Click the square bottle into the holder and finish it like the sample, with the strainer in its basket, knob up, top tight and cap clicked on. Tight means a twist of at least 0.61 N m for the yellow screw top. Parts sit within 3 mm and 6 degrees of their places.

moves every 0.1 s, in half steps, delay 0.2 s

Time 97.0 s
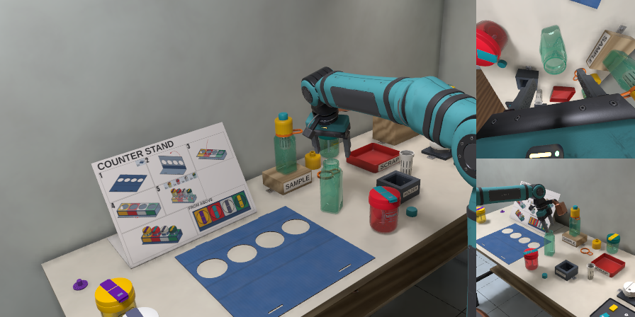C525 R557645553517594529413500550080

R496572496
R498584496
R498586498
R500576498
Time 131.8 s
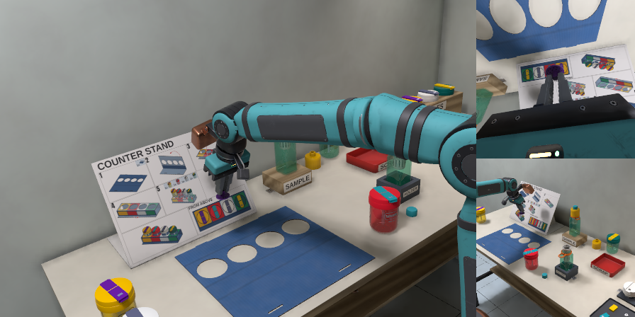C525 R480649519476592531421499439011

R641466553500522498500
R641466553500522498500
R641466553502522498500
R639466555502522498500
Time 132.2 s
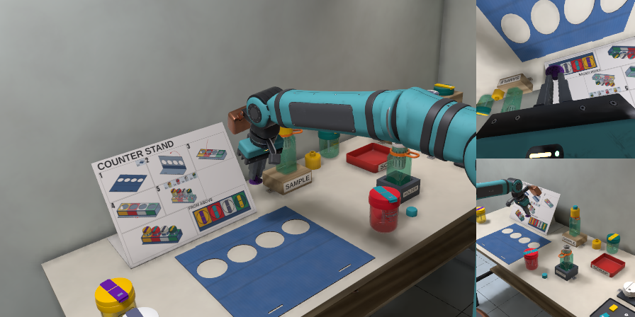C525 R503645528480592533414499449011

R639468555502522500500
R639466555500522500500
R641466553500522500500
R641466553500522498500
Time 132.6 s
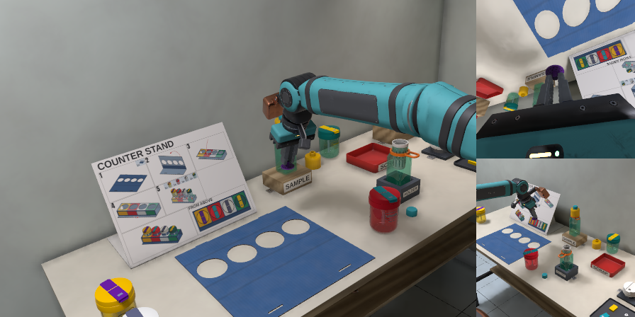C525 R526640536484592535408499460011

R641468553502522498500
R641470553502522498500
R641472553502522498500
R641474555500522498500
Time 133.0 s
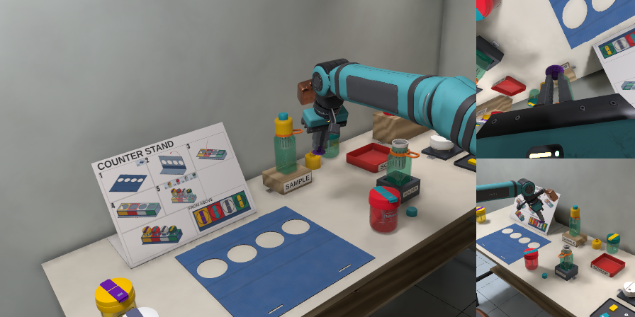C525 R549635544488592537404499472011

R641476555500522498500
R641478555500522498500
R641480555500522498500
R641486553502522498500
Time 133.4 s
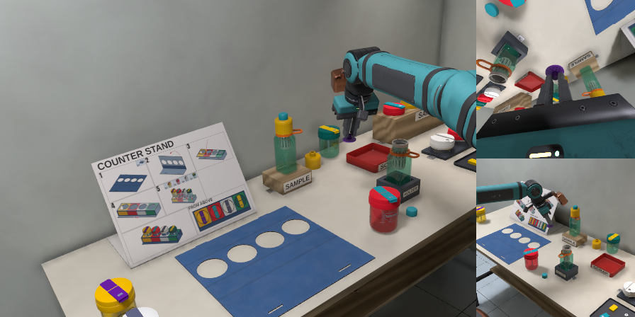C525 R572631553493592538401499484011

R635500551502522498500
R625520548502520500500
R606538540500518500500
R586548532500514500500
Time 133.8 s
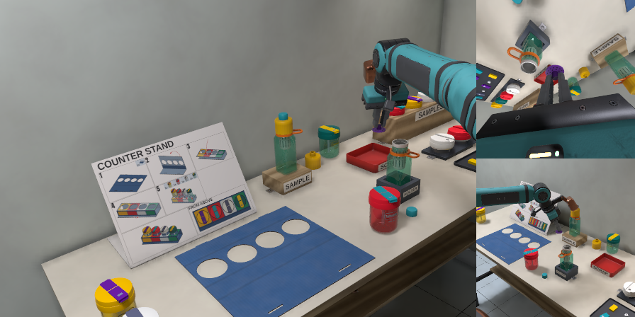C525 R594629561498592539400500496011

R561546523500510498500
R539538514
R522524507
R510512501
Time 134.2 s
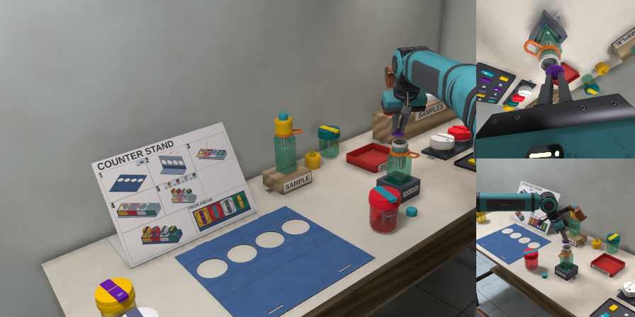C525 R608637566501592538400499504011

hold
hold
hold
hold
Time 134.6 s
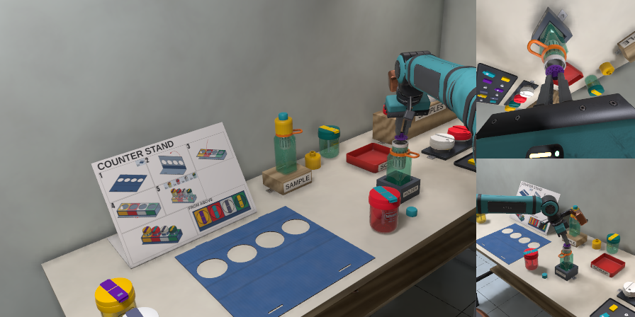C525 R611640567502592539400500505011

hold
hold
R496498496
R496498494
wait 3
R498502498500502500500
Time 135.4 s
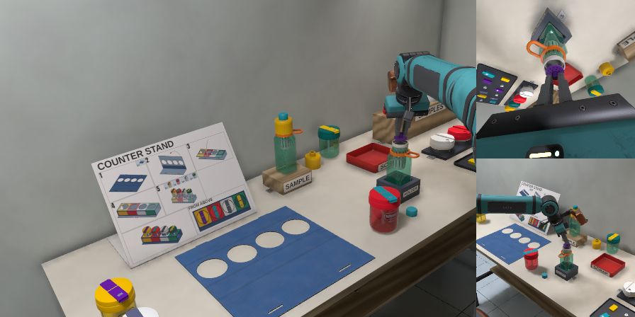C525 R610640566502592539400500505011

R498508498
R498514498
R500516496
R500516496
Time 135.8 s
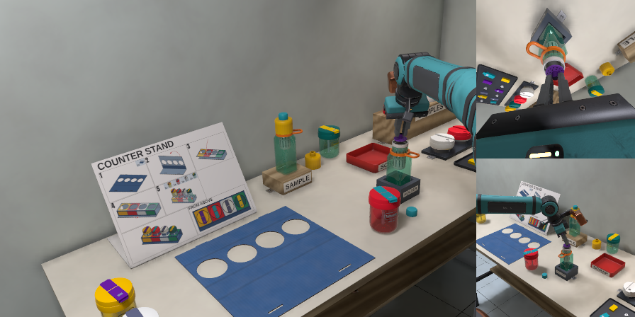C525 R610641566502592538400500505011

R500514496
hold
R498504498
hold
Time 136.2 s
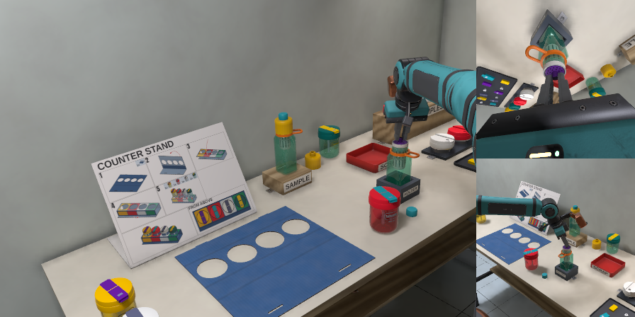C525 R610644566502592538400500505011

hold
R500498498500500500540
R500498498500500500540
R500498498500500500540
R500496496500500500540
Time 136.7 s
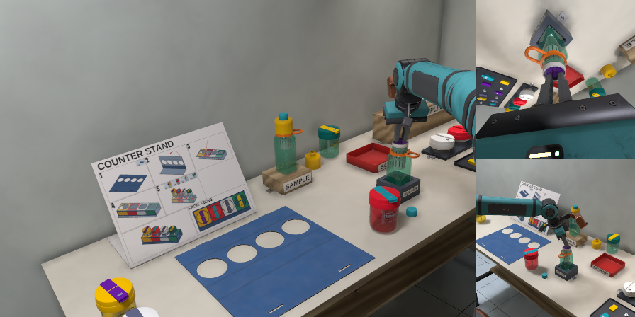C525 R610644566502592538400500505011

R500496496500500500525
hold
R498494498
R496480500500504502500
